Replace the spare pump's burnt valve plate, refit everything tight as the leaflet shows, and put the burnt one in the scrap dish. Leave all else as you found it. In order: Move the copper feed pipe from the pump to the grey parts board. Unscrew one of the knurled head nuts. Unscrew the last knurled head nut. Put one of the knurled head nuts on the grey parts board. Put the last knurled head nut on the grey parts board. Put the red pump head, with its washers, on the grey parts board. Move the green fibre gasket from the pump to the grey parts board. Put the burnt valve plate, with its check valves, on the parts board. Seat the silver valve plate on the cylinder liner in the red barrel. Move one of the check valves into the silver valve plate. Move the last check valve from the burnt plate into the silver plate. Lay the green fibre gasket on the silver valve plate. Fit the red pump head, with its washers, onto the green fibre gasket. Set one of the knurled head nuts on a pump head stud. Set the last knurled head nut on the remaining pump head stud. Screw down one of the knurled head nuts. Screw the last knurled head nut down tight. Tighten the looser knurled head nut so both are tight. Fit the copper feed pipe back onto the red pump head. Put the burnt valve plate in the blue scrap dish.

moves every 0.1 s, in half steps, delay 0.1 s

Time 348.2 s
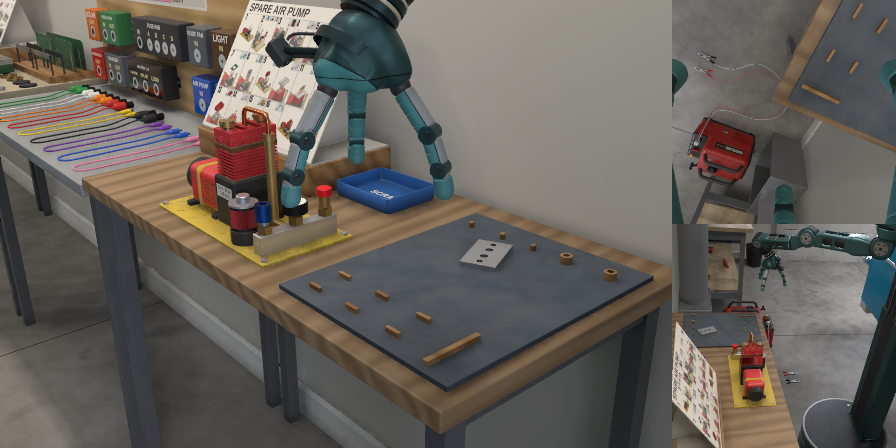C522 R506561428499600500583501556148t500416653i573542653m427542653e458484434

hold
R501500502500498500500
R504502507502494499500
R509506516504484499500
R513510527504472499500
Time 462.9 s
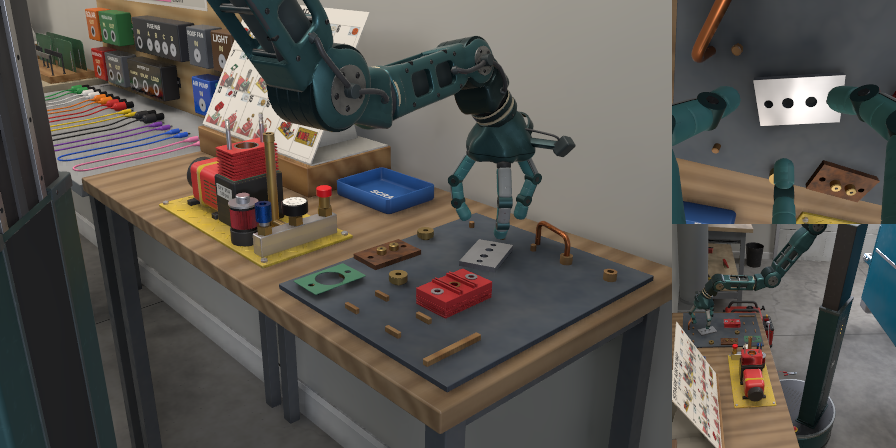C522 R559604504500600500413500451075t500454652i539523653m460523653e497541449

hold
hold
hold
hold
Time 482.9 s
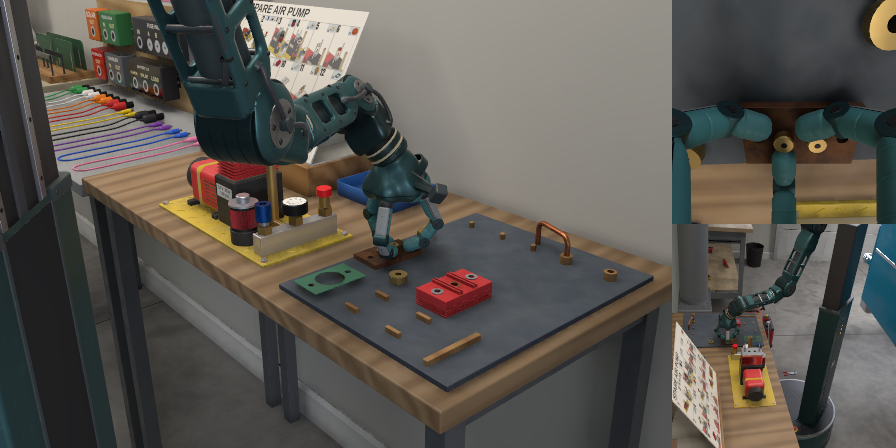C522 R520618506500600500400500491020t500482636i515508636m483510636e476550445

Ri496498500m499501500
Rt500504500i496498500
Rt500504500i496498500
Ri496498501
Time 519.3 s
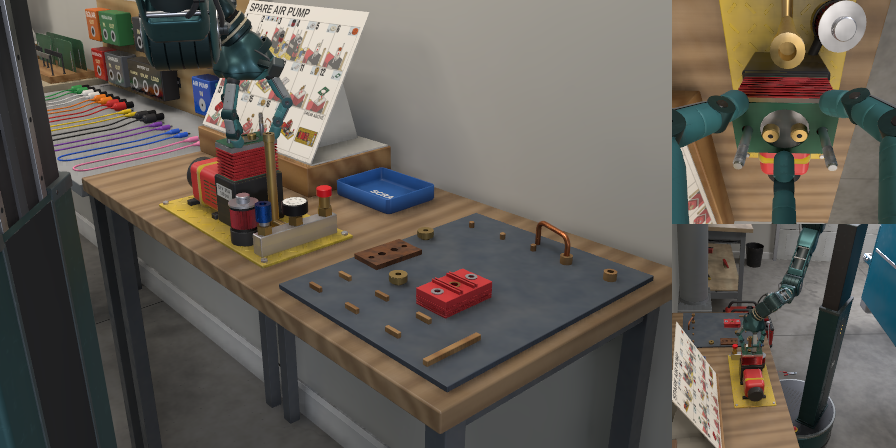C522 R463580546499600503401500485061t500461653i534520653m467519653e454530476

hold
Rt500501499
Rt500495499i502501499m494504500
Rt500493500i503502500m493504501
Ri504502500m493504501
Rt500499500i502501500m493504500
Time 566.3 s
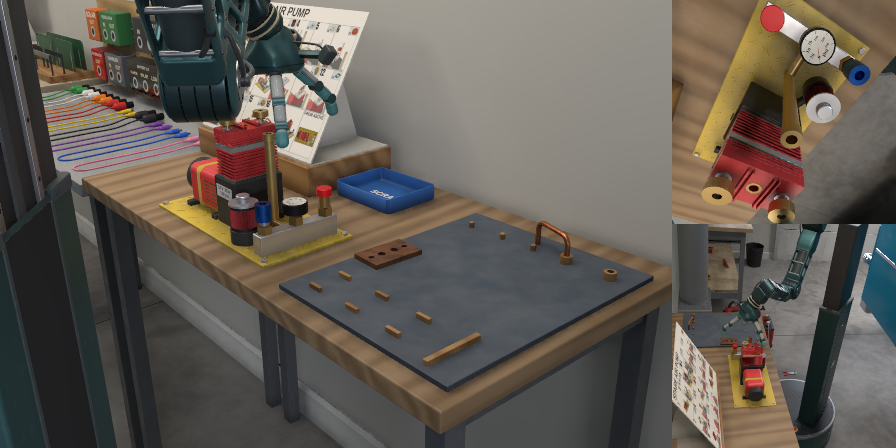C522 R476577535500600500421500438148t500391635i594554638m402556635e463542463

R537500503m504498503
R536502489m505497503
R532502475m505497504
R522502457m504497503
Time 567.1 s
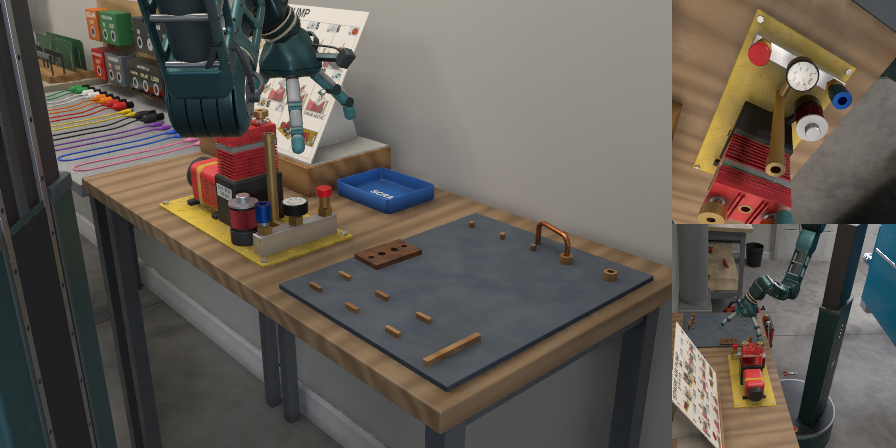C522 R479576527500600501420501440148t500391635i594554638m407553639e463546456

R477502528
R494500535m499501499
R502498533
R514500531
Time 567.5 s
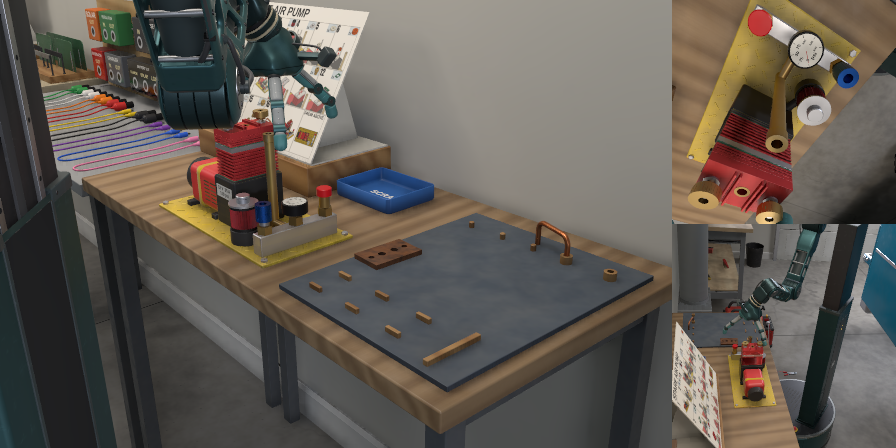C522 R475577532500600500422500438148t500391635i594554638m405555637e462543461

R525500528
R535500516
R537500503
R536502489m504498503
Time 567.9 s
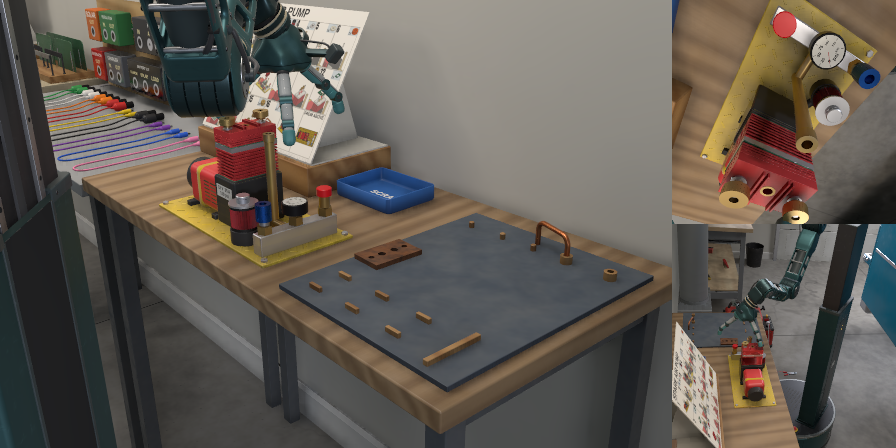C522 R480576537500600500421500439148t500391635i594554638m403556635e464541463

R532502475
R522502457m504498503
R506502446
R474502456
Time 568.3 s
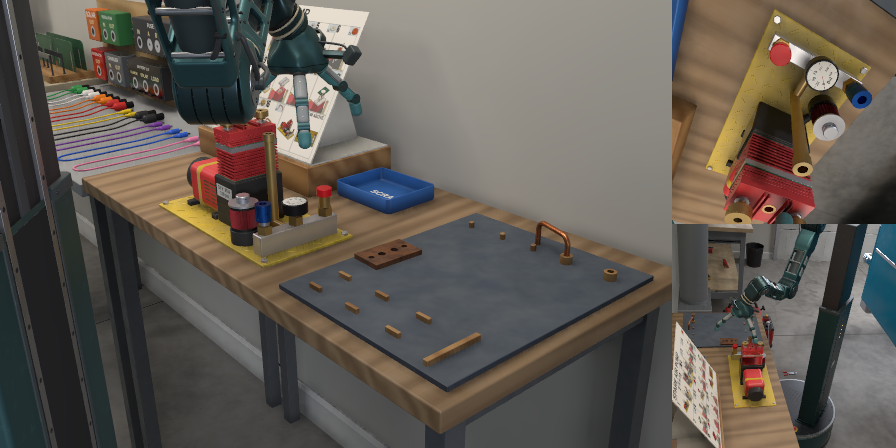C522 R485577530500600500420500441148t500391635i594554638m407554638e466545458

R450498480m499500500
R456500507m499501499
R477502528
R492500536
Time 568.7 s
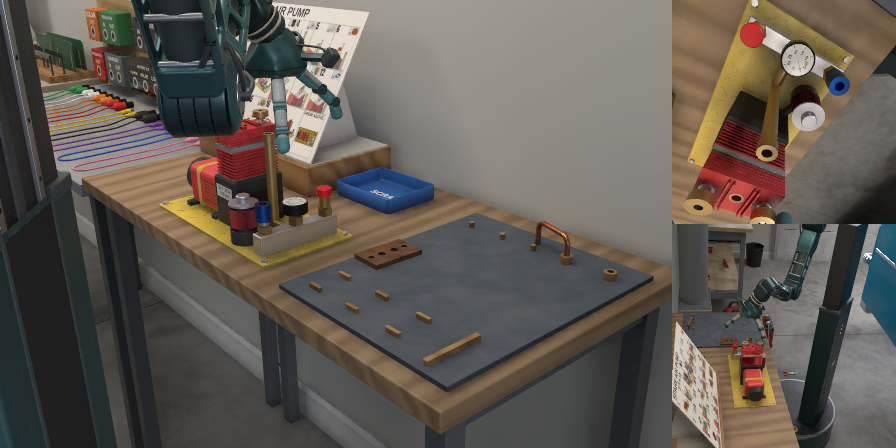C522 R476577529500600500420500439148t500391635i594554638m406554638e462545458

R501498531
R507498521
hold
hold
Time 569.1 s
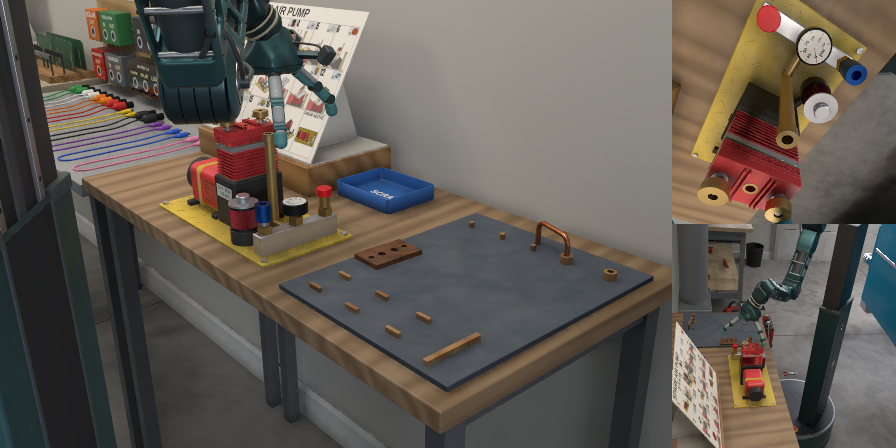C522 R475577534500600500421500438148t500391635i594554638m404555636e462543461

hold
hold
R515500508m503498502
R524500516
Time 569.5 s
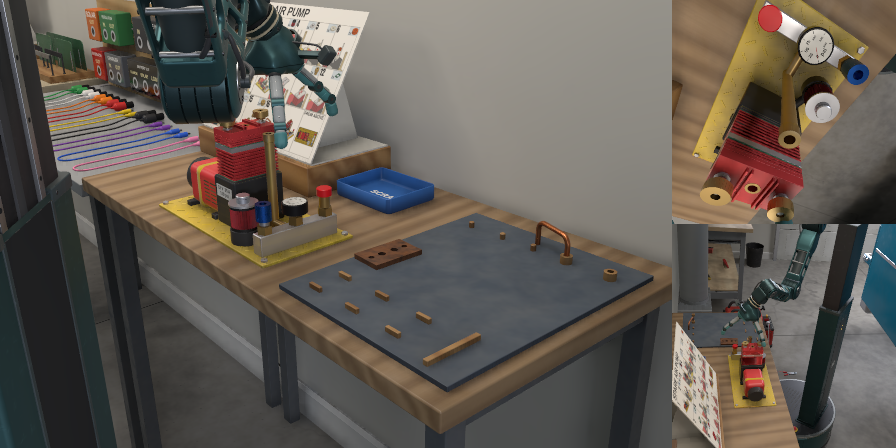C522 R476576534500600500421500438148t500391635i594554638m403556636e462543462

R531502513
R539502503m504498503
R539502490m505497503
R534502475
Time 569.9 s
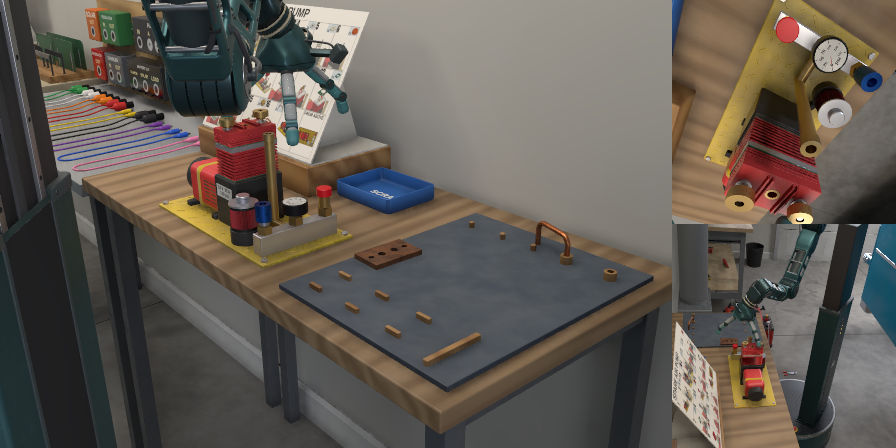C522 R482576536500600500420500440148t500391635i594554638m405555637e465542463

R522502455
R504500446
R475500462m498501499
R451500484m497502498
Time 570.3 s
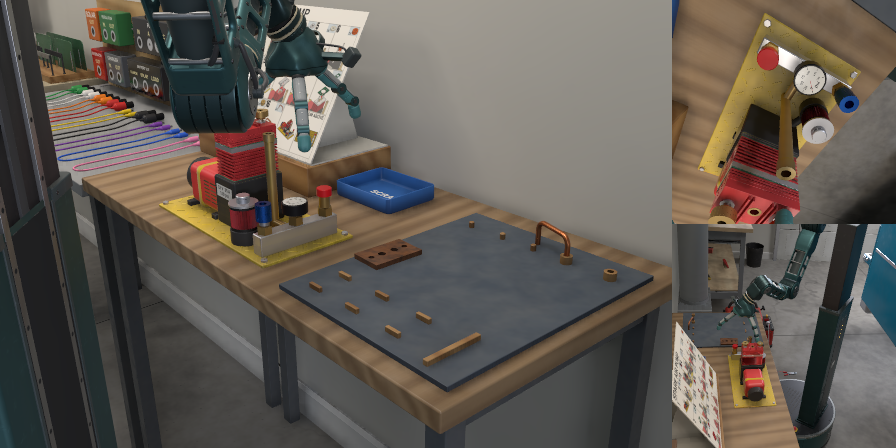C522 R482577527500600500420500440148t500391635i594554638m409553639e465546456

R457500511m497502498
R477502528
R494500533
R502498533
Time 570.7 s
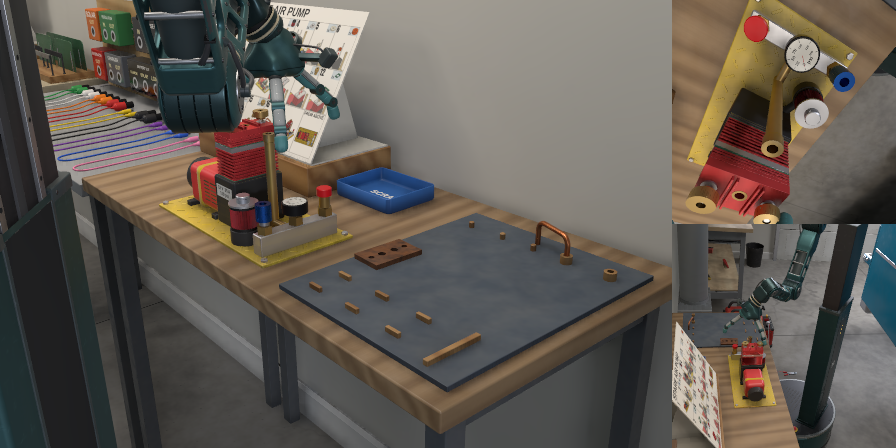C522 R475577531500600499421500438148t500391635i594554638m405555637e462544459

R514498531
R525500528
R533502517
R537502503
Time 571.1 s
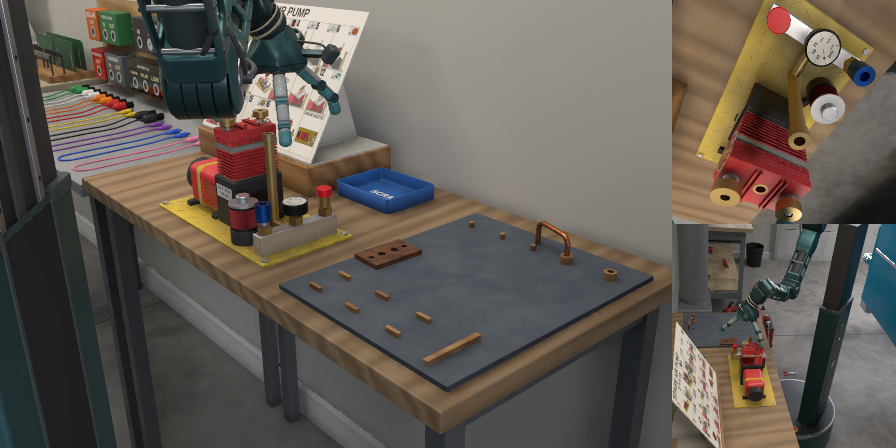C522 R478576537500600500421500439148t500391635i594554638m403556636e463542463

R536502489m503498502
R532502475
R520502458m503498502
R506500446
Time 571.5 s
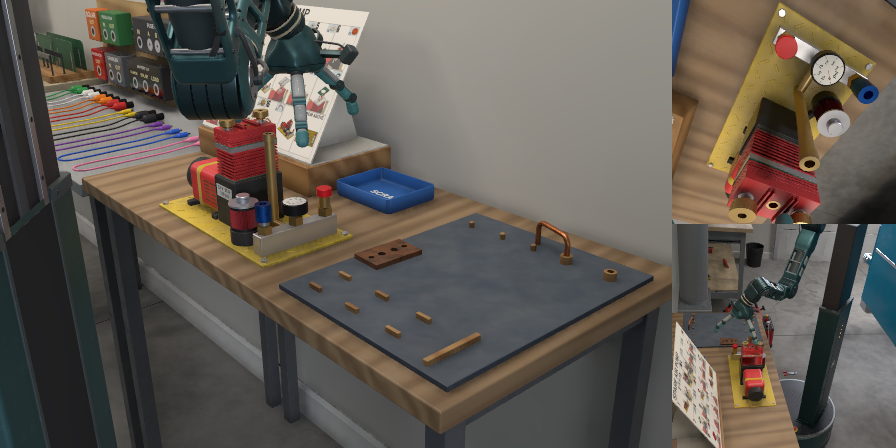C522 R485577533500600500419500441148t500391635i594554638m407554638e466543461

R474500456
R450500480m499501500
R457500509m498501499
R478502530
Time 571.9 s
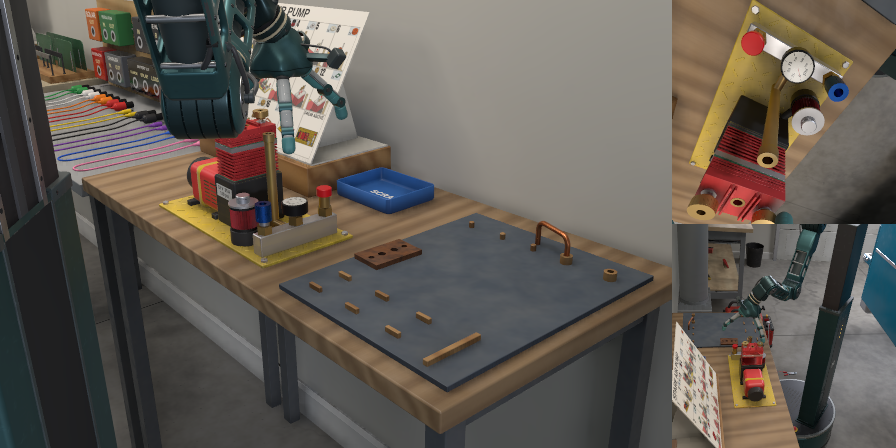C522 R477576528501600500420501440148t500391635i594554638m406554638e462546457

R494502535
R502498533
R513498529m502499501
R522500524
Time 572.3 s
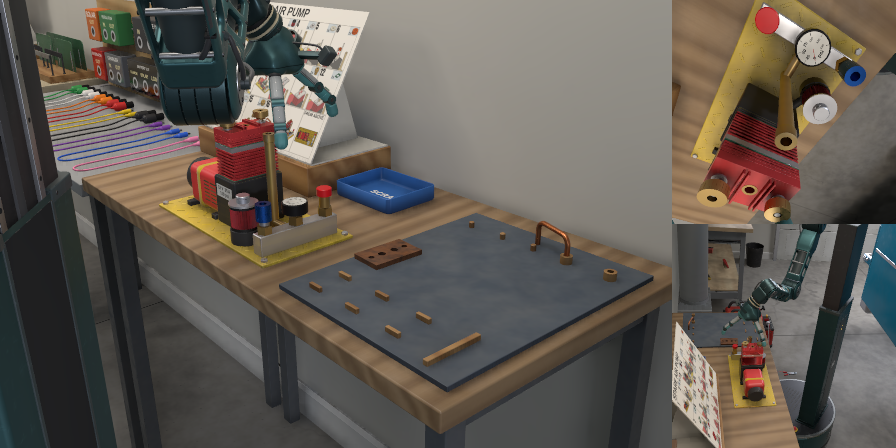C522 R476576534500600500421500438148t500391635i594554638m403556636e462542462

R531502513m503498502
R536502501
R534502489m504498503
R530502476
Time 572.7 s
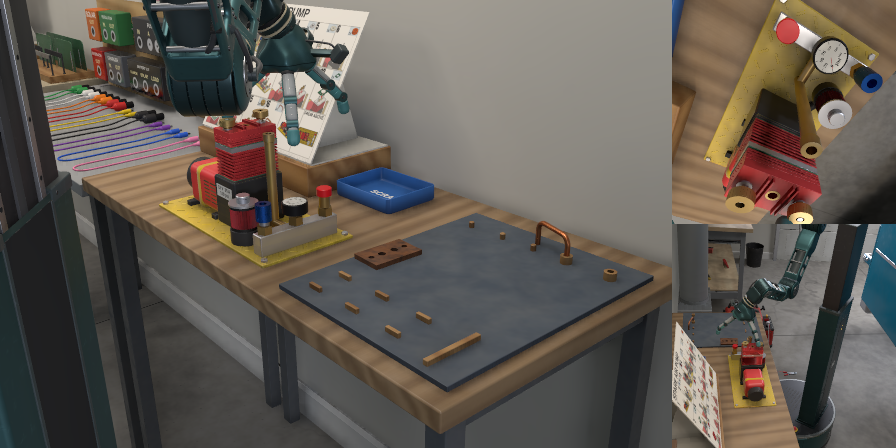C522 R482576536500600500420500440148t500391635i594554638m404555636e465542463

R522502457
R506500446m503498502
R474500456
R450500480m499501499
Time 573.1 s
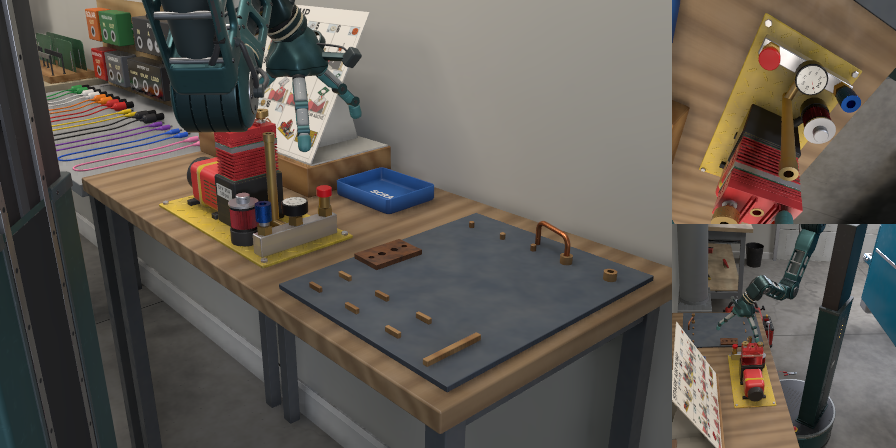C522 R482577527500600500420500440148t500391635i594554638m408553639e465546457

R457500509
R478502530
R494500535m499501499
R501498531m499501499
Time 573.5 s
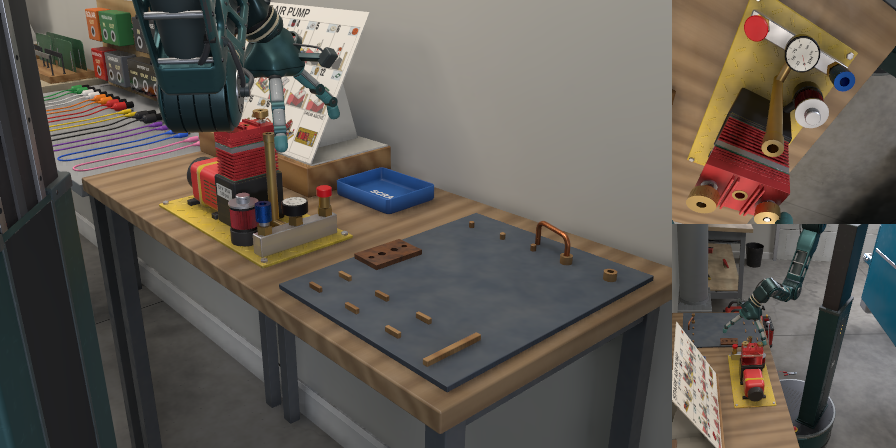C522 R475577531500600499421500439148t500391635i594554638m405555637e462544460

R507498521
R507500510
hold
hold
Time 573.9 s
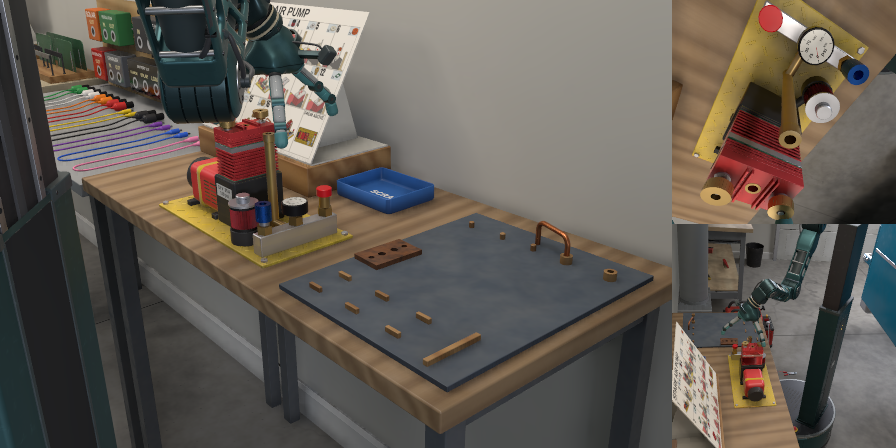C522 R475577534500600500421500439148t500391635i594554638m404555636e462543461

Rm501499501
R507500502m502499501
R513500508
R524502516
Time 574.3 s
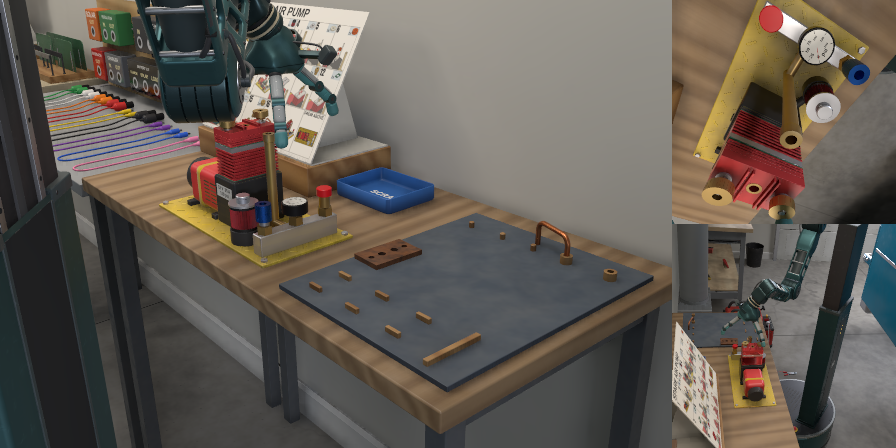C522 R476576535500600500421500439148t500391635i594554638m404555636e462542462

R531502511m503499502
R536502501
R536502489
R533502477m504498503
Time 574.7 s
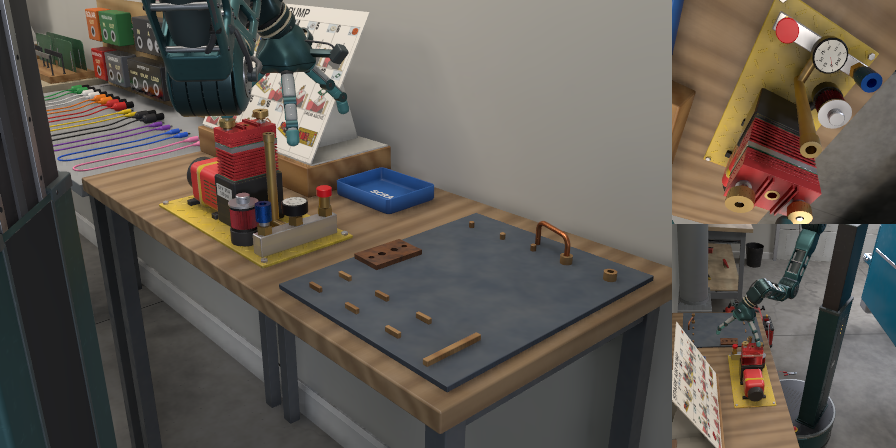C522 R482576536500600500420500440148t500391635i594554638m404556636e465542463

R522502457
R508502445m504498503
R474502451
R449498478m500500499
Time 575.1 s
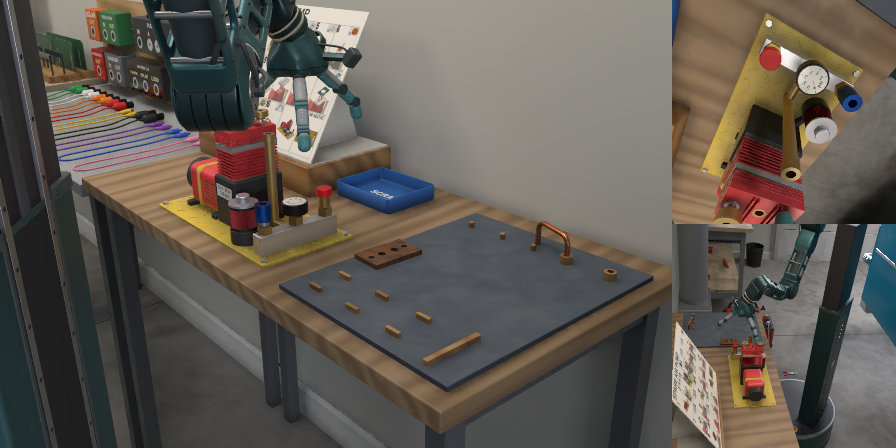C522 R482577528500600500420500440148t500391635i594554638m407553639e465546457

R456500507m498501499
R477502528m498501498
R492502536
R500498534
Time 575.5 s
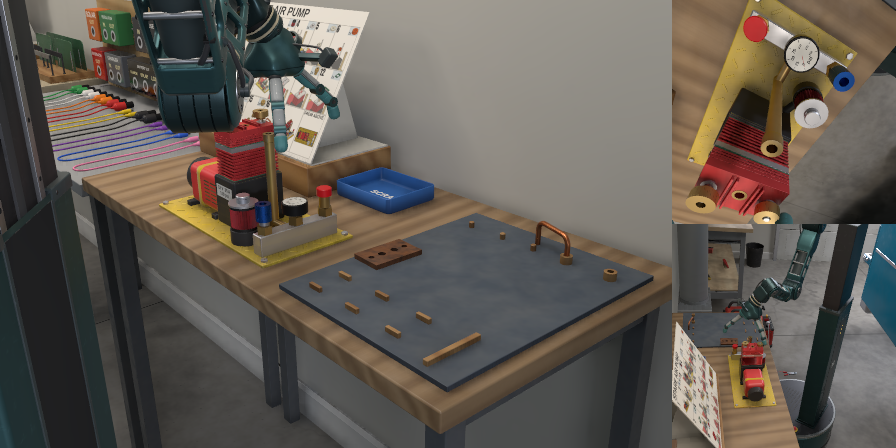C522 R475577531500600499421500439148t500391635i594554638m406554637e462544460

R499498530m499500500
R494500529
R495504518
R498500507
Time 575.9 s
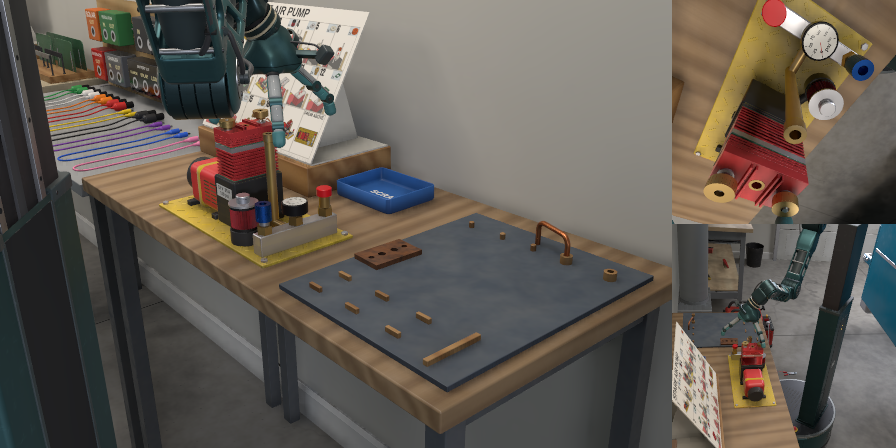C522 R474577536500600500421500439148t500391635i594554638m405555637e461542463

hold
hold
hold
R522500523
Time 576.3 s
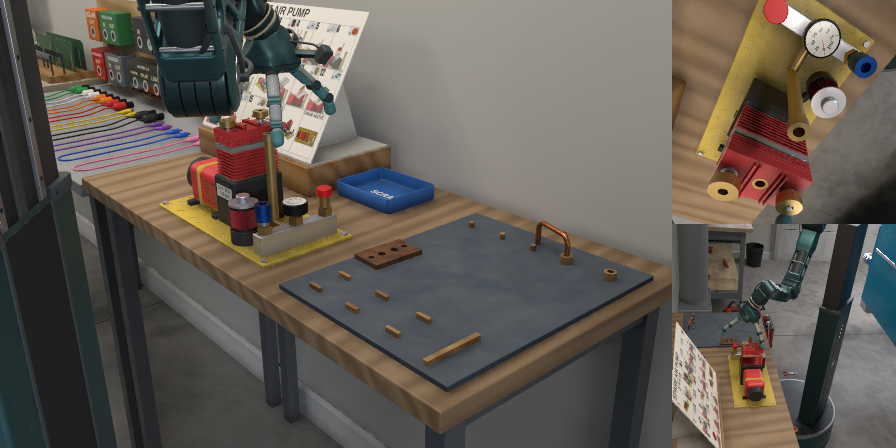C522 R474576536500600500420500440148t500391635i594554638m405555637e461541463

R543502543
R556500545
R559500534
R555498521
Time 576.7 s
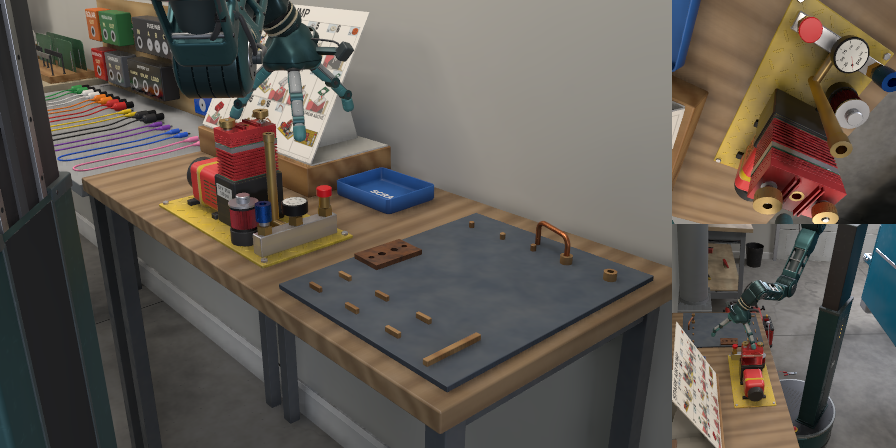C522 R485577544500600499420500440148t500391635i594554638m405555637e466536470

R543498510
R535498504
R533500498m504498503
R532502490m505497504
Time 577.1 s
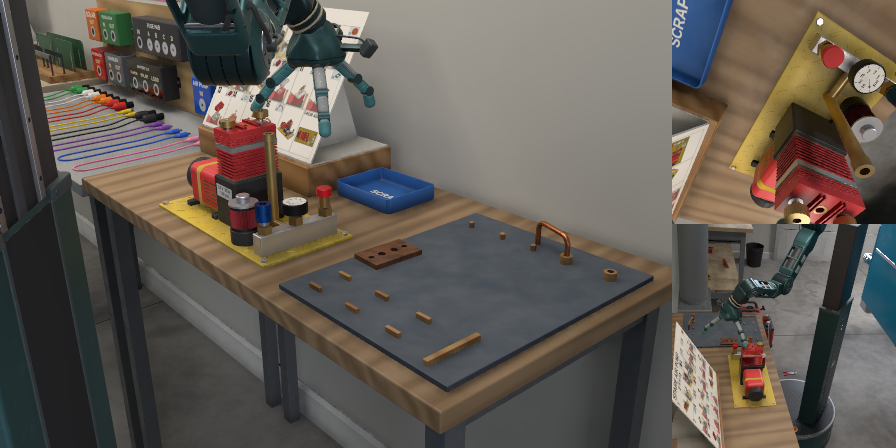C522 R492576546500600500420500440148t500391635i594554638m401557634e470534472

R531502478m506496504
R520502458
R504502446m504498502
R472500458m499500500
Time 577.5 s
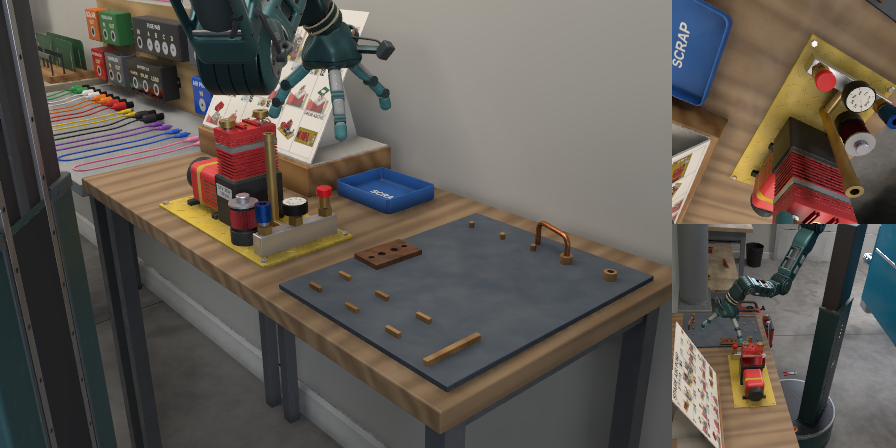C522 R497577539500600500420500440148t500391635i594554638m408553639e472539466

R448498483m497502499
R456500512m497502498
R476502531
R494500533
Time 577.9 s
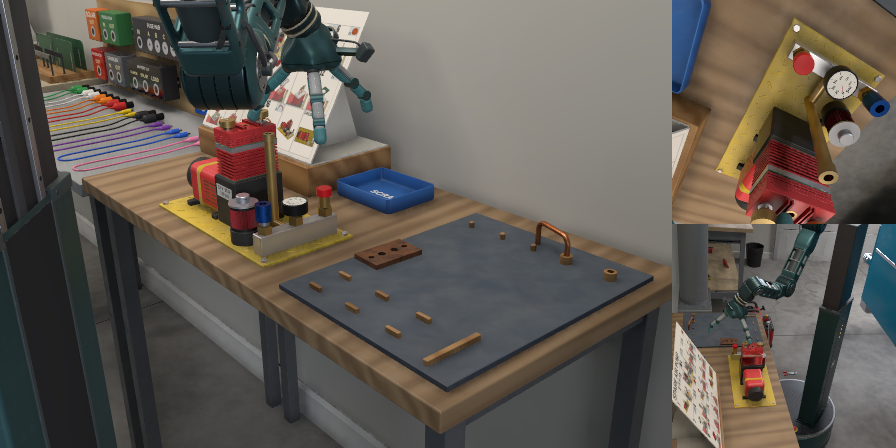C522 R489577539500600499421500439148t500391635i594554638m406554638e468539466

R502498533
R514498531
R525500528
R535502516
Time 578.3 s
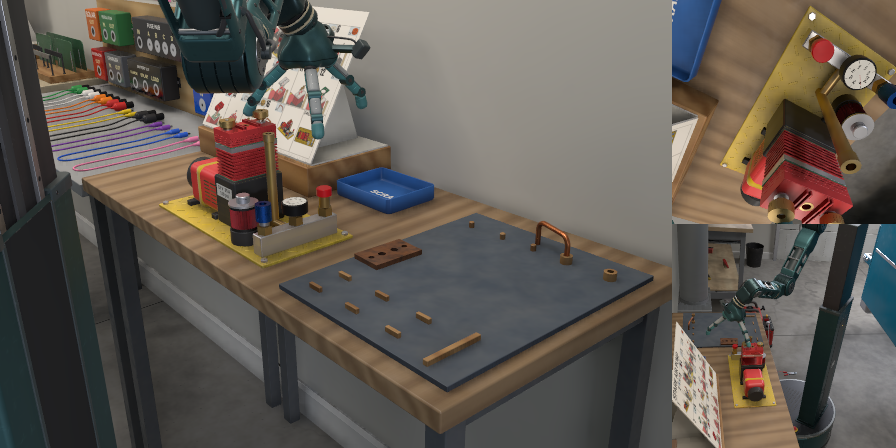C522 R489576546500600500421500438148t500391635i594554638m403556635e468535471

R539502503m503498503
R536502487m504498503
R530500474
R520500458m505497503
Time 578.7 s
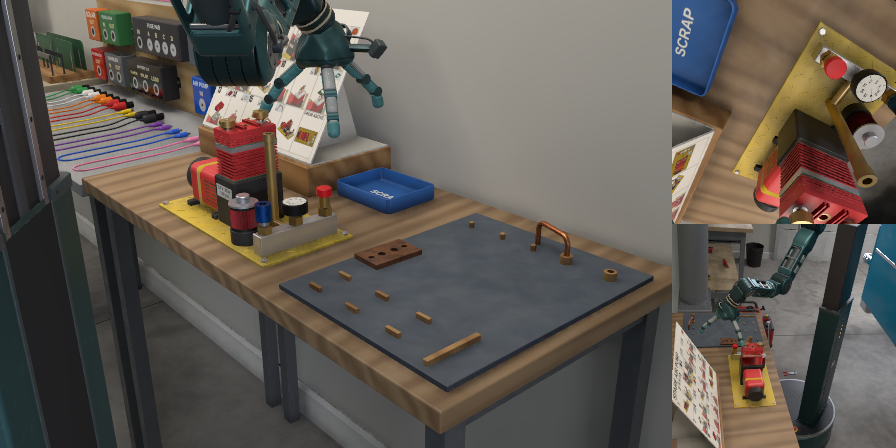C522 R496576545500600500420500441148t500391635i594554638m404555636e471535471

R506502446
R473504454
R452500480m498501499
R457500509
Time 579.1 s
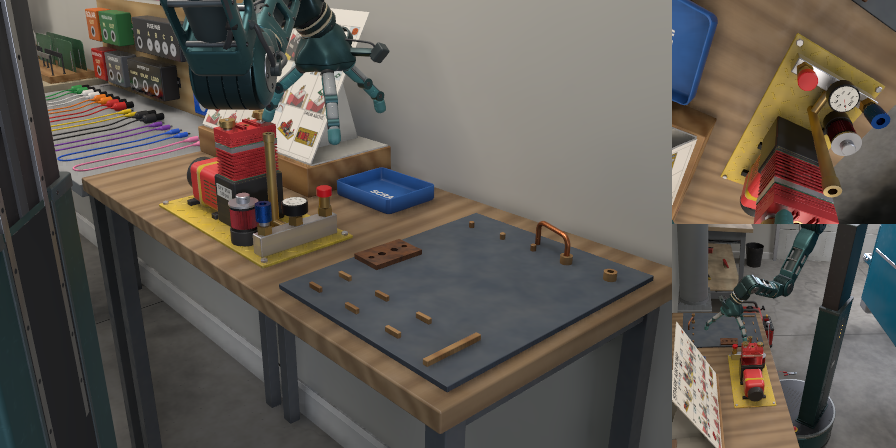C522 R492577537500600500420501440148t500391635i594554638m408553639e469541464

R476500531
R492500536m499501499
R502500533
R516500531
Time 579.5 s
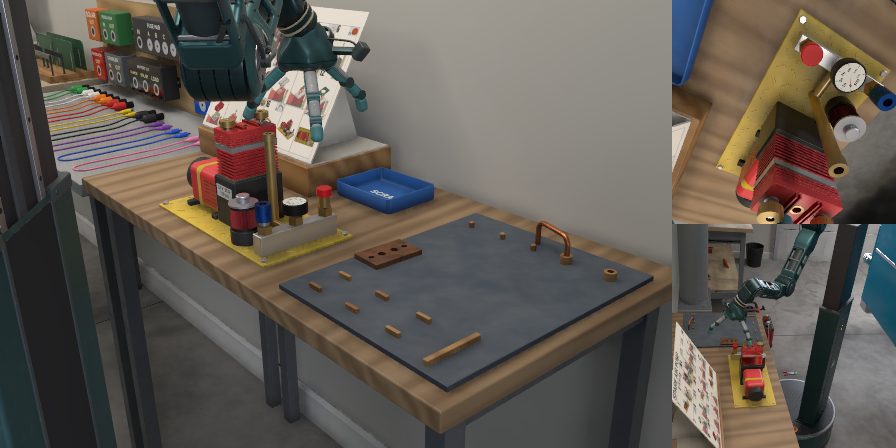C522 R488577542500600500422500438148t500391635i594554638m404555636e468537469

R527500525
R534502514
R537502503m503498502
R536502489
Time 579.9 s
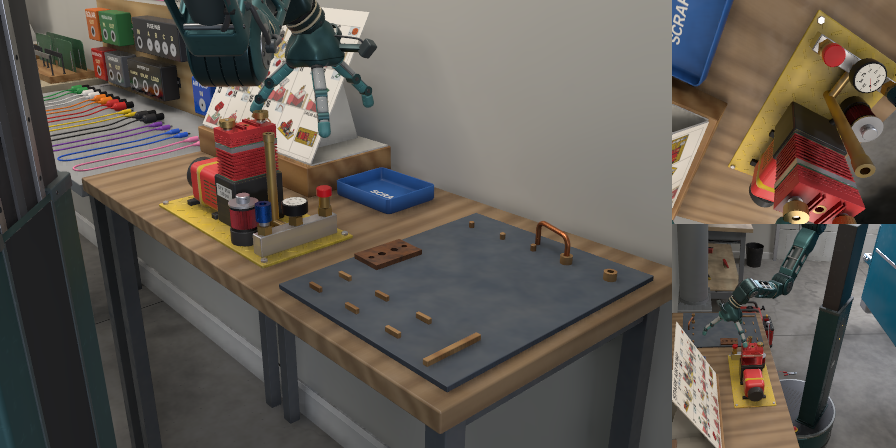C522 R492576547500600500421500439148t500391635i594554638m403556636e470534472

R532502475m504498503
R520500458
R506500446
R474502458
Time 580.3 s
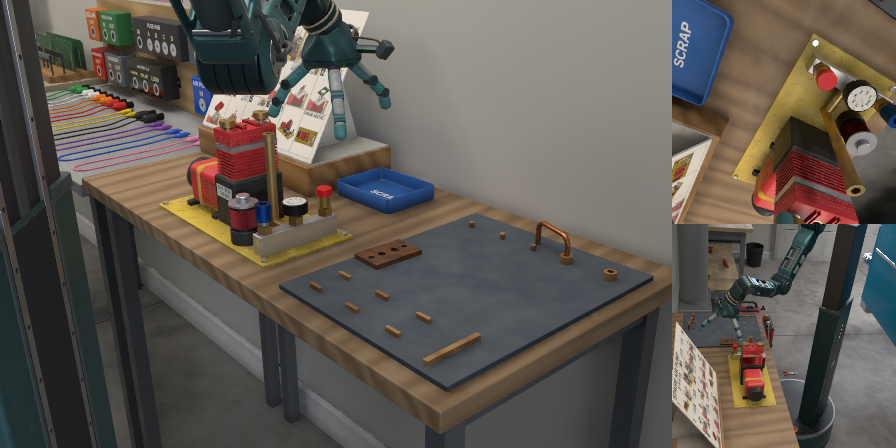C522 R497577539500600500420500440148t500391635i594554638m407554638e472539466

R450500482m499501499
R457500509
R477502528
R494500533
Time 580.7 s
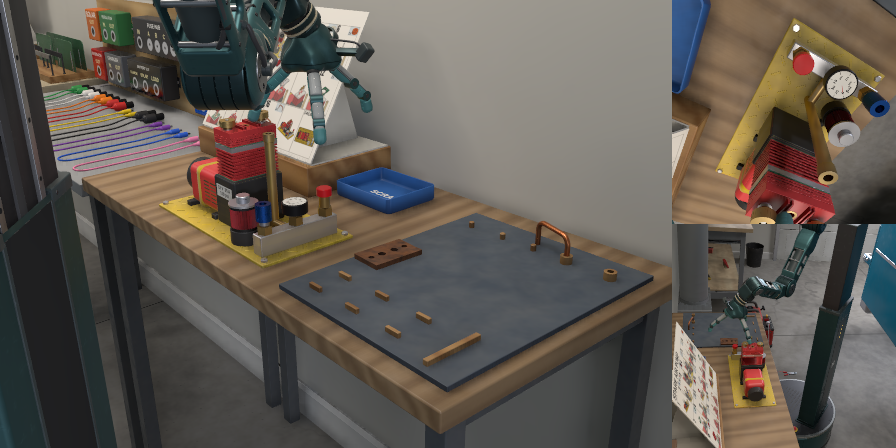C522 R489577539500600500421500439148t500391635i594554638m406554638e468539466

R501498531
R507498523
R508500512
hold
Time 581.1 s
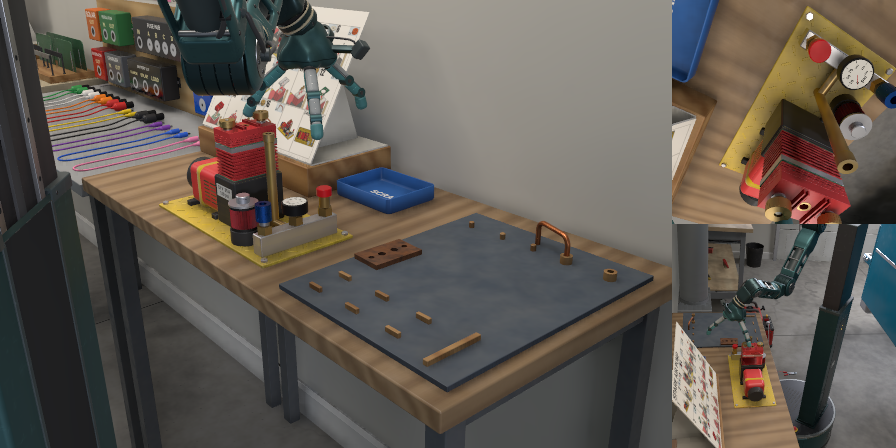C522 R488576544500600500421500438148t500391635i594554638m404555636e468537470

hold
hold
R515500508
R524502516m503498502
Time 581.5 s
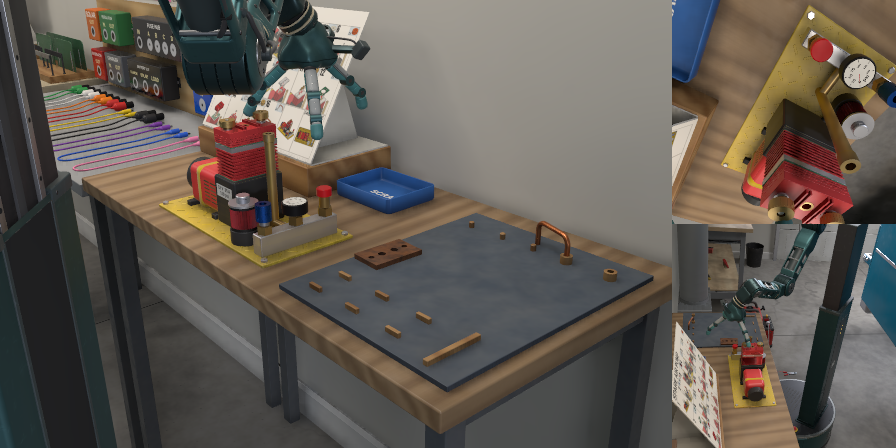C522 R488576544500600500421500439148t500391635i594554638m404556636e468536470

R533502513
R537502503
R536502489m504497503
R532502475
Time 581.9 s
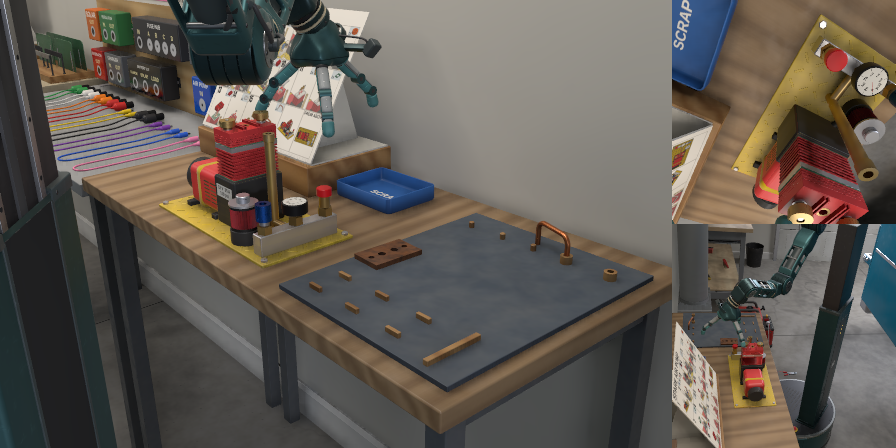C522 R494576546500600500420500440148t500391635i594554638m405555637e471534472

R520502458m503498502
R507500448
R476500457
R452500481m498501499
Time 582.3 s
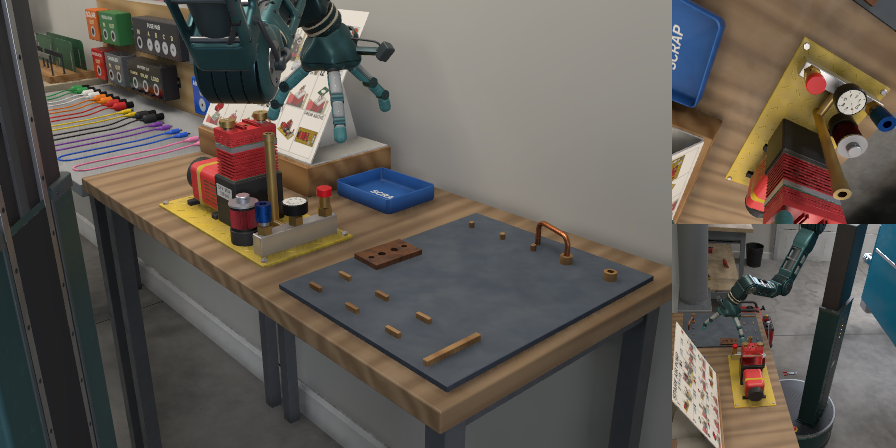C522 R495576537500600500420500440148t500391635i594554638m408553639e471540465

R457502509
R475502529
R492500536
R503498535m499501499
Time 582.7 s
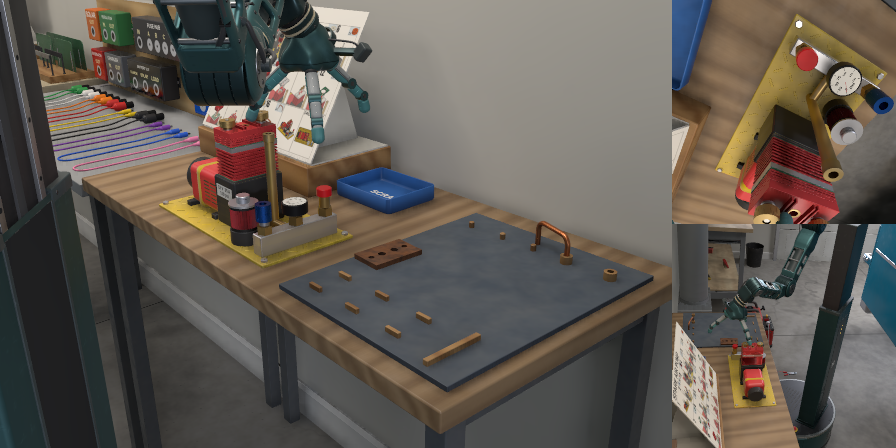C522 R488577541500600499421500438148t500391635i594554638m405555637e468538468

R516498531
R524500524
R532502515m502499502
R536502501m503498503
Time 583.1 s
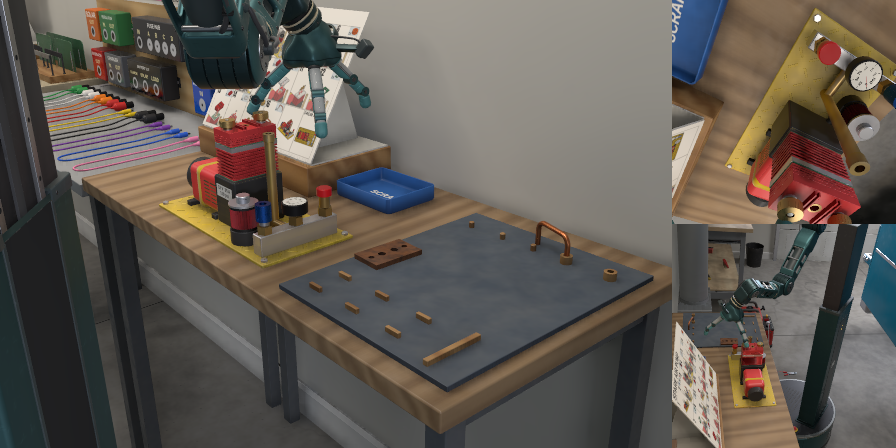C522 R491576546500600500421500439148t500391635i594554638m403556635e469535472

R534502489m504498503
R531500478m506497504
R520502458m506496505
R508504445m505497503
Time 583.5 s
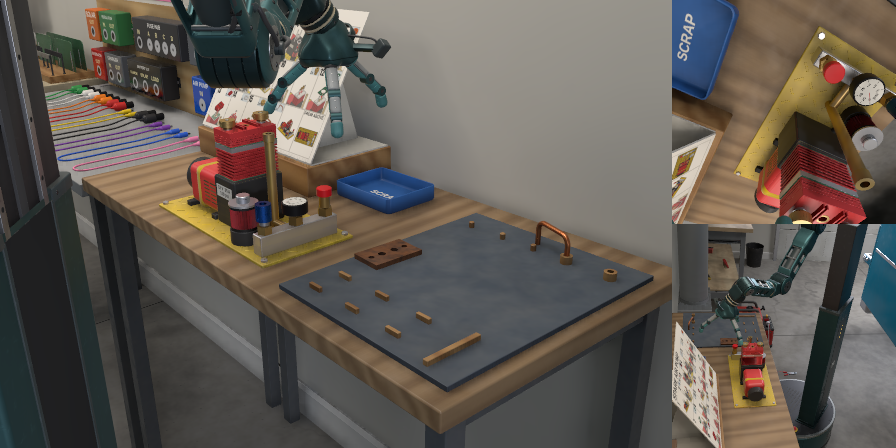C522 R497576543500600501419501441148t500391635i594554638m405555637e472536469

R474506451
R452498480m499500500
R457498509m497502498
R475502529
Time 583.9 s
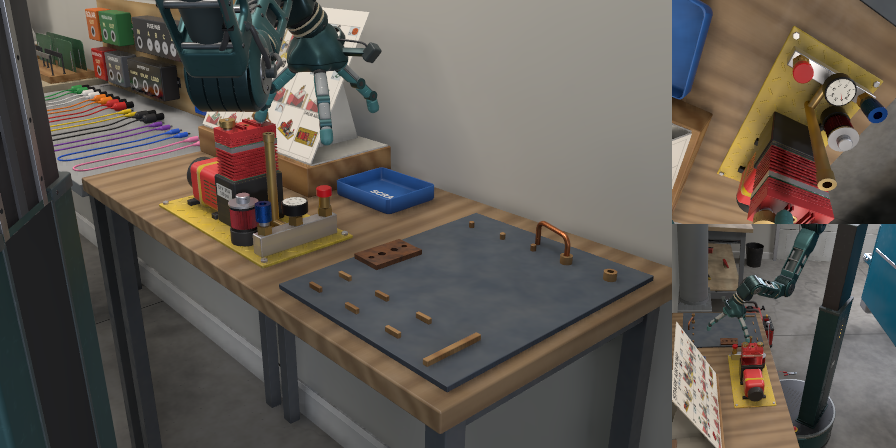C522 R490576538500600500420501440148t500391635i594554638m407554638e468540465

R492502536
R503500535
R515498529
R524500524
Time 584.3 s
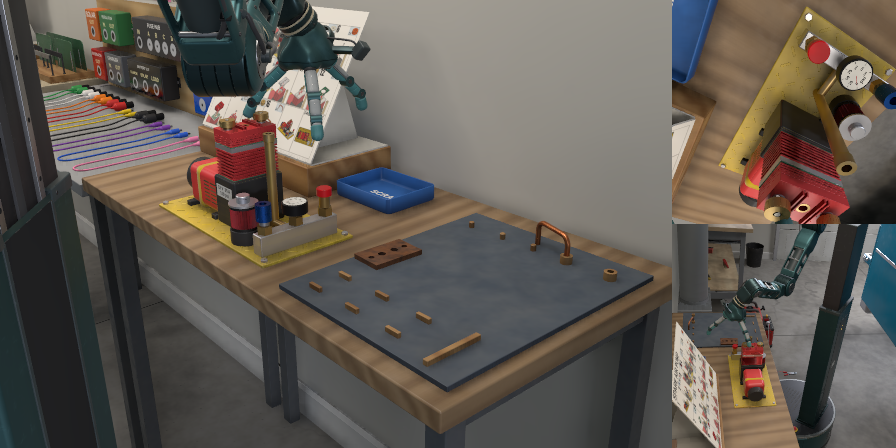C522 R488576544500600500421500438148t500391635i594554638m404556636e468536470

R531502513
R536502501m503498502
R534502489
R533502477m504498503
